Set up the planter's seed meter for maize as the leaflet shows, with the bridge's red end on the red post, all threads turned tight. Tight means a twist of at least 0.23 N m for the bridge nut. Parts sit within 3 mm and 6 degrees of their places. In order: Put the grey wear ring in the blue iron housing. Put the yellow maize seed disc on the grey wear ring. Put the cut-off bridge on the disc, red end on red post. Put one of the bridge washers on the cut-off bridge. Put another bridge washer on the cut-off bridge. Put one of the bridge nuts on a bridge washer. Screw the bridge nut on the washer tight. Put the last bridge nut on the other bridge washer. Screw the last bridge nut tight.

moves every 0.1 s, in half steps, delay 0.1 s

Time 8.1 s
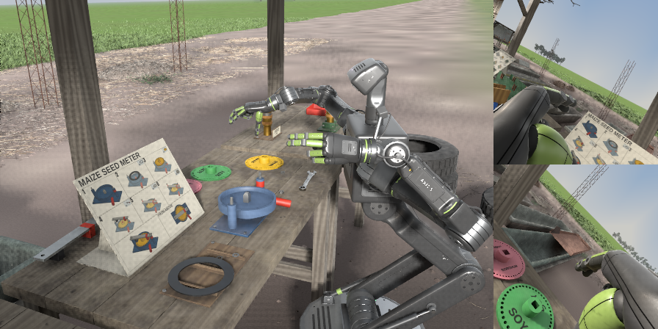C521 R489623696453588507412453497096t515488623i523606624m506606625r490540566l479539560e580605753 L530588524422522559563539568096t515512623i523394624m506394625r490460566l478461560e635642506

hold
hold
L479516495489502496500t500498501i500503501m500502500e475516487
L460534488477506492500t500489501i500508501m500511500e451526475
L447542482470506490500t500490501e438524471
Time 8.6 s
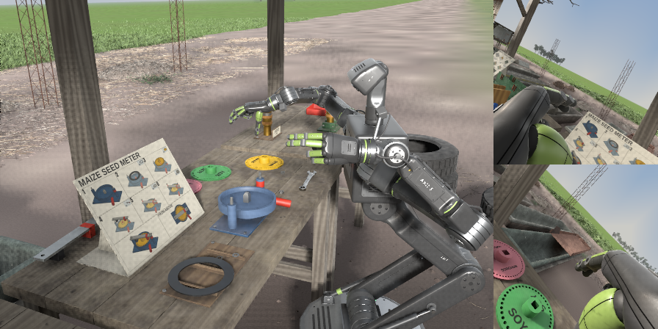C521 R489623696453588507412453497096t515488623i523606624m506606625r490540566l479539560e580605753 L529589524423525559563540566096t515512623i523395625m506394625r490460566l478461560e634642505

L441544480468506487500i501505500m500505500e434518471
L439540481467508487500t500497500m500501500e434508471
L437536481467510487500t500499500i500502500m500501500e431500473
R499500502 L435534480468510487500e431496474
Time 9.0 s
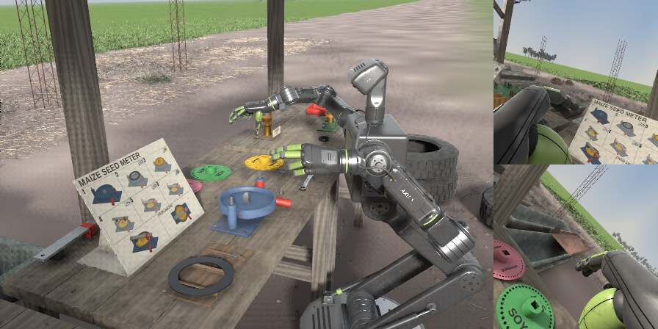C521 R489623696453588507412453497096t515488623i523606624m506606625r490540566l479539560e580605753 L517599520429544555571548552083t515501624i524403625m506404625r490460566l478461560e620646499

L432532481468512487500t500501500e432488477
L434534482468512487500
L436532483468510487500
L438534483467510485500
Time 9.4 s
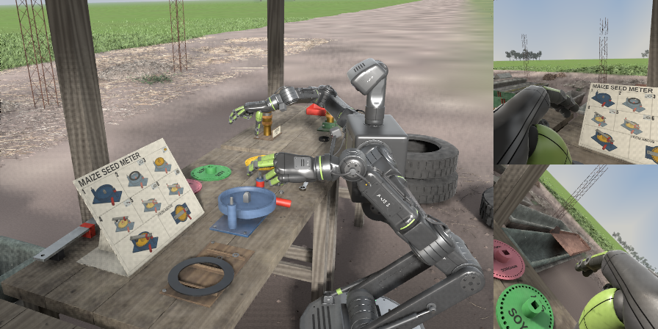C521 R488623696453588507412453497096t515488623i523606624m506606625r490540566l479539560e580605753 L503608515440563549580551532082t515502624i523405625m506405625r490460566l478461560e606643494

L439534486469512485500
L443534487469512485500
L446534486469512485500
L447534488469512485500
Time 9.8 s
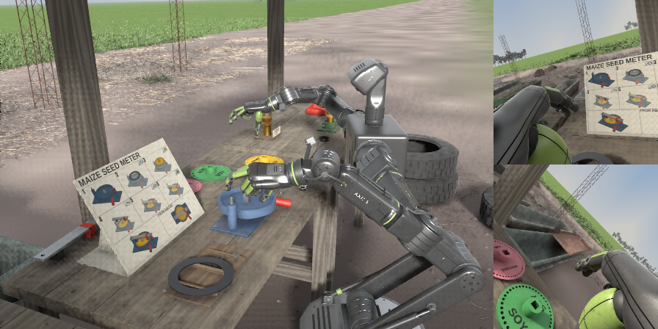C521 R488623696453588507412453497096t515488623i523606624m506606625r490540566l479539560e580605753 L491616511452579537587547513082t515502624i523405625m506405625r490460566l478461560e597633491

L449536489469512485500
L451536490471512486500
L453538490472512484500
L454542493470512483500
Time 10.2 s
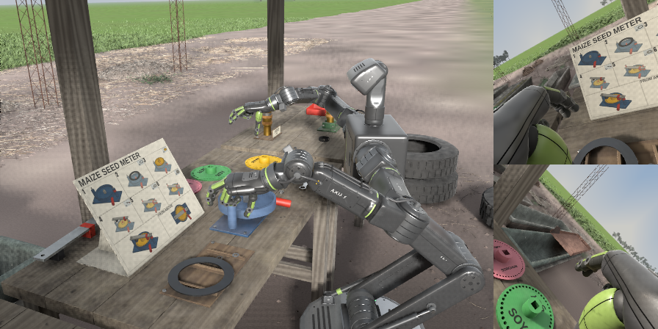C521 R488623696453588507412454497096t515488623i523606624m506606625r490540566l479539560e580605753 L480625507464591522593538494082t515502624i523405625m506405625r490460566l478461560e586624490

L456544494469514485500
L458550492476516483500
L460556493484518480500e449456514
L460564493489520477500e440454520
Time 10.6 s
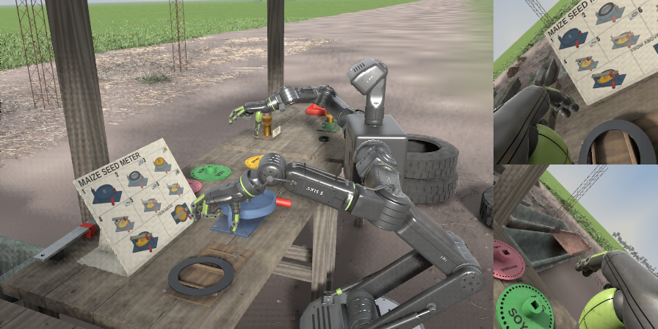C521 R488623696453588507412454497096t515488623i523606624m506606625r490540566l479539560e580605753 L471636504478597505595523478082t515502624i523405625m506405625r490460566l478461560e576616491

L460566493492520478500e436452527
L468564494494518479500e433464530
L478548497495516484500e446474528
L490528499e467488516
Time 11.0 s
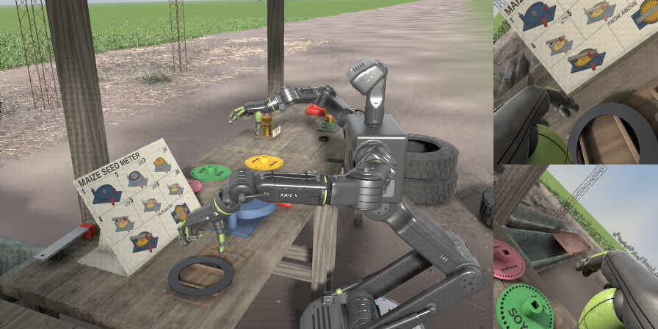C521 R488624696453588507411454497096t515488623i523606624m506606625r490540566l479539560e580605753 L464650502496600501593504463082t515502624i523405625m506405625r490460566l478461560e562607497

L498506499501502498500
L504496501500500500500
hold
hold
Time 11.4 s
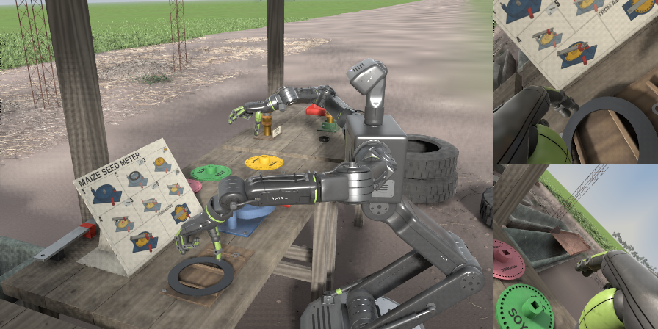C521 R488623696453588507412454497096t515488623i523606624m506606625r490540566l479539560e580605753 L463654501500600500591500459082t515502624i523405625m506405625r490460566l478461560e557605499

hold
L502498501
L502496501
L504496501
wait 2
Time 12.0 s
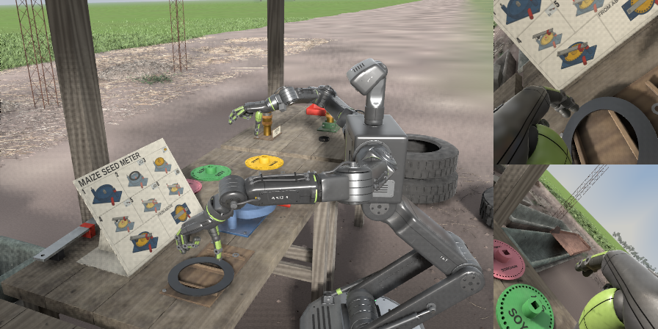C521 R488624696453588507411454497096t515488623i523606624m506606625r490540566l479539560e580605753 L463654502500600500591500459082t515502624i523405625m506405625r490460566l478461560e558605499

hold
L501522503
L501548504e498506499
L501560503e497502501
L499552502e495502503
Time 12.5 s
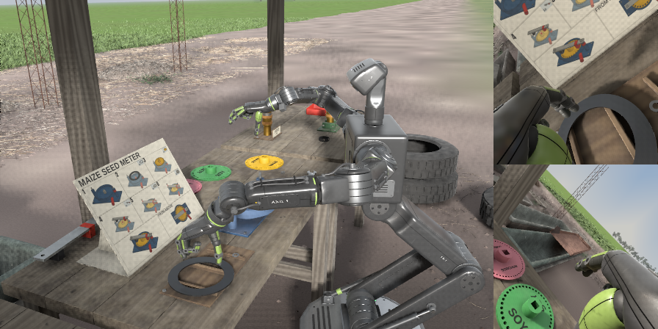C521 R488623696453588507411454497096t515488623i523606624m506606625r490540566l479539560e580605753 L463660502500600500591500459082t515502624i523405625m506405625r490460566l478461560e558606499

L499546502e493508502
L501538503t500505500i500494500m500494500
L502520501t500510499i500492500m500489500
hold
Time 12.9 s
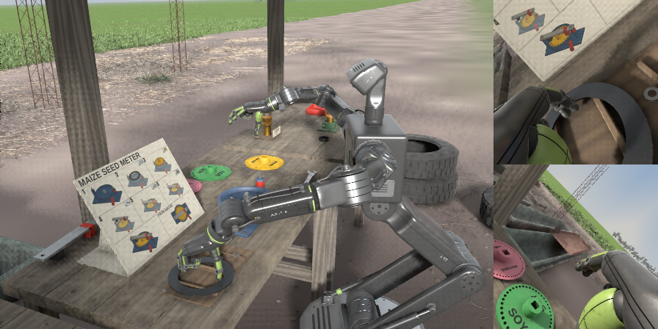C521 R488624696453588507411454497096t515488623i523606624m506606625r490540566l479539560e580605753 L463670502500600500591500459085t515503624i524403626m506403625r490460566l478461560e556607499

Lt500509498i500496499
Lt500510497i500497499m500494499
Lt500511496m500493499
Lt501512496i500496499m500492499
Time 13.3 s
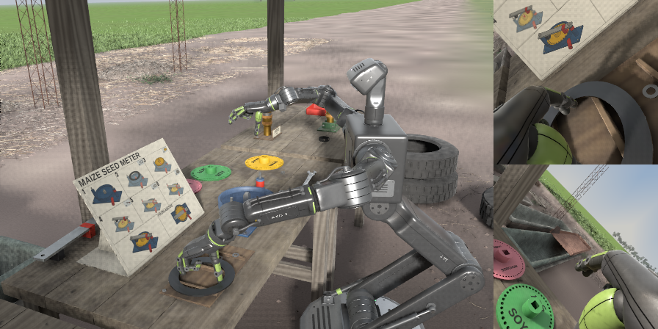C521 R488624696453588507411454497096t515488623i523606624m506606625r490540566l479539560e580605753 L463671502500600500591500459093t515506625i524397625m506398626r490460566l478461560e556608499

Lt501514496m500491499
Lt501515495i500495498m500490498
Lt501516494m500489498
Lt501517494i500494498m500488498
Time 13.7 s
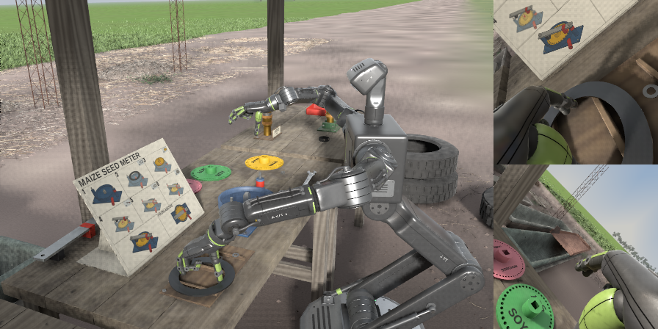C521 R488624696453588507411454497096t515488623i523606624m506606625r490540566l479539560e580605753 L463671502500600500591500459093t515506625i523397625m506398626r490460566l478461560e556608499

Lt501518493i501493498m500487498
Lt501519492i501493497m500486497
Lt501521492i501492497m500486497
Lt501522491m500485497
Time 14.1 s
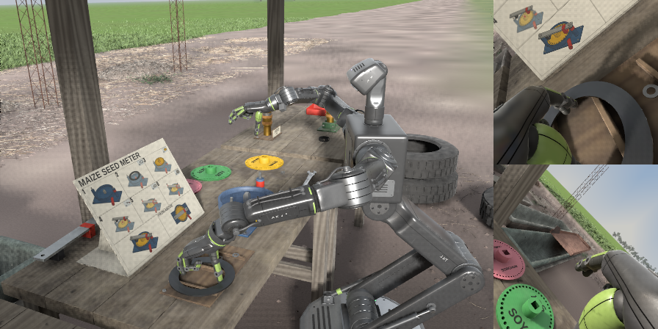C521 R488624696453588507411454497096t515488623i523606624m506606625r490540566l479539560e580605753 L463671502499600500591500459093t515506625i524397625m507398626r490460566l478461560e556608499

Lt502523490i500491496m500484496
Lt501524490m500483496
Lt501525489i500490496
Lt501526489m499482495
Lt501527488i500489496m499481495
